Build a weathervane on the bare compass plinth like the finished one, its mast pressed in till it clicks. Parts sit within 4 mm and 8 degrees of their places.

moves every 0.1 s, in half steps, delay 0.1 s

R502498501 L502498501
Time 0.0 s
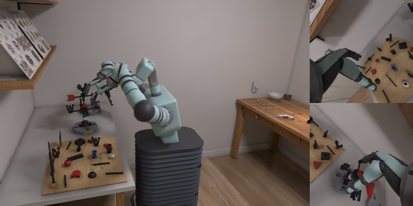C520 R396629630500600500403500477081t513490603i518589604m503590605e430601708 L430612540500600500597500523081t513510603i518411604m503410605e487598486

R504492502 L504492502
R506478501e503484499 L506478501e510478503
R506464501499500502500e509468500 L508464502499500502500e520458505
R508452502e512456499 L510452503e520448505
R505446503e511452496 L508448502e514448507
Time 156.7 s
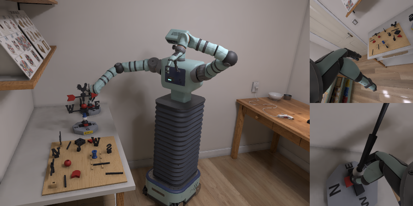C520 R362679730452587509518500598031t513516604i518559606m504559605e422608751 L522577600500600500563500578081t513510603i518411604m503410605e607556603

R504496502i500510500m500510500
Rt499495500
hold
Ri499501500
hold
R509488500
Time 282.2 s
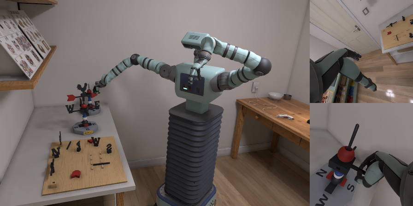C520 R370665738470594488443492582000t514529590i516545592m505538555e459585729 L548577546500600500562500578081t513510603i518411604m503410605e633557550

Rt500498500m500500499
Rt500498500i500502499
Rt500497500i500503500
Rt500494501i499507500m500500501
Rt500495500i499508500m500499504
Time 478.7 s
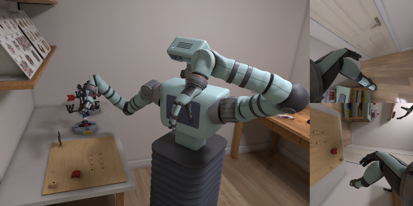C520 R397629555442574465550499413056t513505604i518573605m504574605e457645611 L517577418500600500563500578081t513510603i518411604m503410605e602557421

R501528453524474492500
R501528453524472492500
R501528453521472493500
R504530453520474492500
R505532451520474492500
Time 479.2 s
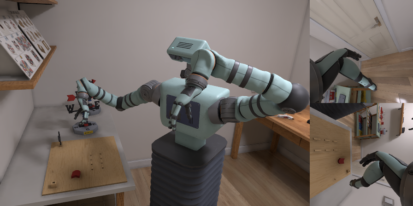C520 R397640540459586470573512432056t513505604i518573605m504574605e443635607 L517577418500600500563500578081t513510603i518411604m503410605e602556422

R505532451520472492500
R505532451520472492500
R505536451520470492500e456484449
R505540451520470492500e462492443
R505542451518472491500e465494437
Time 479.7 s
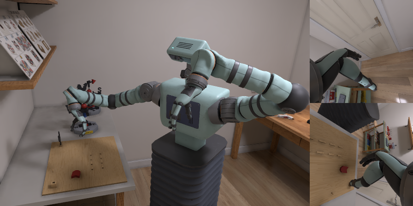C520 R397650528472593478588516455056t513505604i518573605m504574605e433629598 L517578418500600500563500578081t513510603i518411604m503410605e602557422

R504544453518472491500e469498433
R506550454516470490500
R506554456516470490500
R506560458516470490500
R506568462514470489500
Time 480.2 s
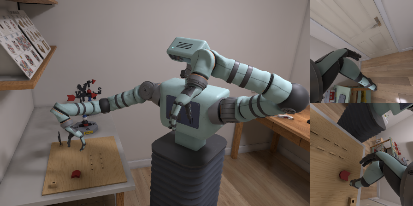C520 R398665515487598488598511484056t513505604i518573605m504574605e425629579 L517577418500600500563500578081t513510603i518411604m503410605e602557422

R505574469514470489500
R505572478513474491500
R503566486511480492500
R504552493507486495500
R504538497504490497500
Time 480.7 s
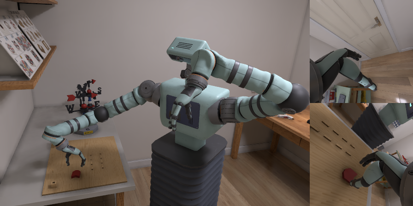C520 R399685509499600499600501509056t513505604i518573605m504574605e425634558 L517577417500600500563500578081t513510603i518411604m503410605e602556422

R502520501
hold
hold
hold
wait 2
R500496500
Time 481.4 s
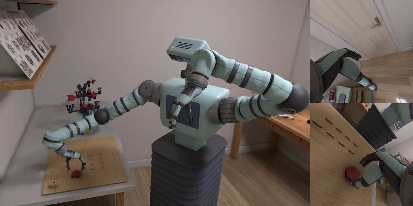C520 R399690509500600500599500512056t513505604i518573605m504574605e426636554 L517577417500600500563500578081t513510603i518411604m503410605e602556422

hold
hold
hold
R504508502
R506520501502498501500
R504522500
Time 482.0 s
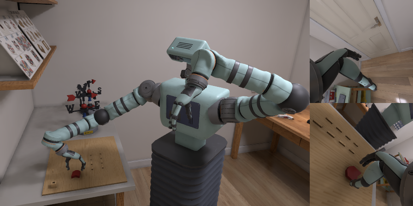C520 R399691509500600500599500513056t513505604i518573605m504574605e427637552 L517577418500600500563500578081t513510603i518411604m503410605e602556422

R504522502500500500500
R504520502
R504516502
R502508501
hold
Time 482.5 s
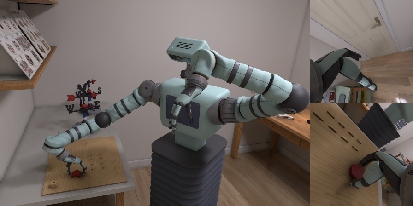C520 R399698509500600500599500513056t513505604i518573605m504574605e428639550 L517577417500600500563500578081t513510603i518411604m503410605e602556422

hold
Rt500504500i500496500m500497500
Rt500507500i500493500m500495500
hold
Rt500506500i500495500m500495500
Rt500504500i500495500m500495500
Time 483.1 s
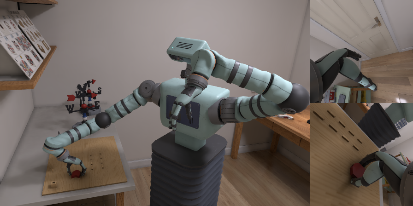C520 R399698508500600500599500513046t513510604i518568605m504570605e429639550 L517577417500600500563500578081t513510603i518411604m503410605e602556422

Rt500504500i500495500m500495500
Rt500504500i500495500m500495500
Rt500499500i500501500m500495500
Rm500495500
Rt500504500i500498500m500499500
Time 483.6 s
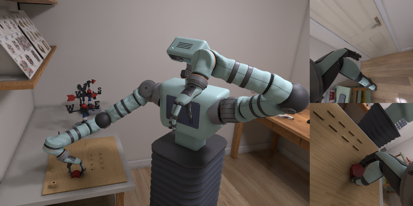C520 R399698508500600500599500513038t513513604i518564605m504563605e429639550 L517577417500600500563500578081t513510603i518411604m503410605e602556422

Rt501513498i499492499m500499499
Rt501521496i499488498m500497499
R504494502t501520496i499488498m500495498
R502480501t501519496i500487497m500493498
R501462503
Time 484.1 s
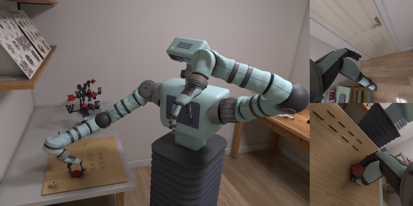C520 R399697508500600500599500513035t512516604i517563605m504564605e428639550 L517577417500600500563500578081t513510603i518411604m503410605e602556422

R496438507
R492420516e469446536
R485412526502506505500e467438548
R478408534503514513500
R476412539503520517500
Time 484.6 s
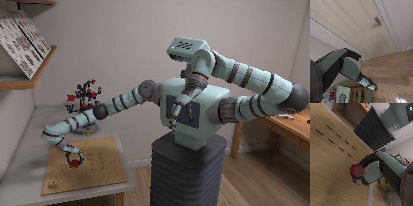C520 R396678512496600501599504510035t512515604i518562605m504563605e421626563 L517578417500600500563500578081t513510603i518411604m503410605e602557422

R471418544503524521500
R468426545502524523500
R468432545501522525500
R468436545501522525500
R466440545501522525500
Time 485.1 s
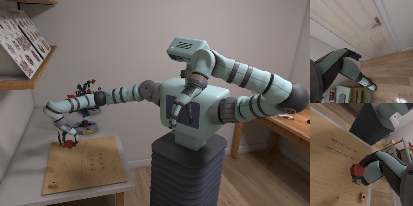C520 R387658524475597506596526489035t512515604i518562605m504563605e420613579 L517577418500600500563500578081t513510603i518411604m503410605e602557422

R465442547500522527500
R463442546499520529500e508474538
R463444546501518530500
R461446545501518530500
R460446545499516529500
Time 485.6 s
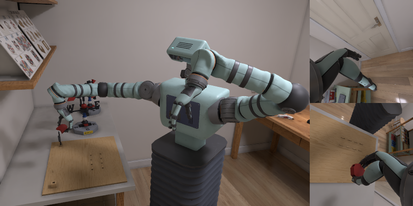C520 R377644536454588512584547473035t512515604i518562605m504563605e422606589 L517577418500600500563500578081t513510603i518411604m503410605e602556422

R462450544499514529500
R469458536502510523500
R478470525501506516500
R489484512500504509500
hold
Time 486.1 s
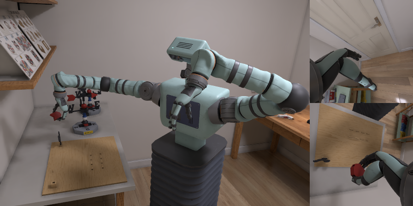C520 R366632547437575518567565463035t512515604i518562605m504563605e425600596 L517577418500600500563500578081t513510603i518411604m503410605e602556422

hold
hold
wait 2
R506496501
hold
hold
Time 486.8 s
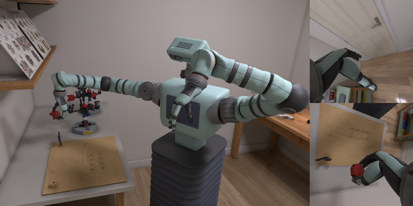C520 R366632547436575518566565463035t512515604i518562605m504563605e425600596 L517577418500600500563500578081t513510603i518411604m503410605e602556422

hold
B498498500
B492492500
B484483500
B476475500
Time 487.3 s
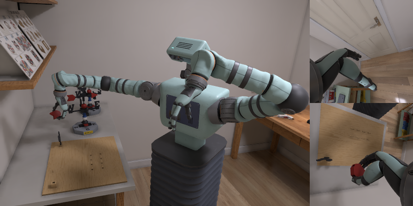C520 R366631550436575519566566464035t512515604i518562605m504563605e424600601 L517578420500600501563499578081t513510603i518411604m503410605e602556427

B468468499
B462462499
B458458500
B456456500
R501498498 B456455499
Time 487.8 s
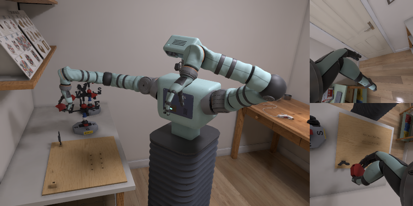C520 R363632578436575519566565463035t512515604i518562605m504563605e422600624 L514577449500600500563500578081t513510603i518411604m503410605e599556449

B457456499
B460459500
Rt502519496 B464464500
B471470499
B478477499
